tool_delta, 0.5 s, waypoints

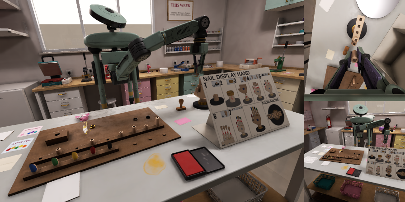R 268 127 861, 0 100 0, 69 1 -72, 15. Base. Camera 378, -2 34 94, 100 6 0

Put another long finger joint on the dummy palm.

R555509518499500500486 B500500500
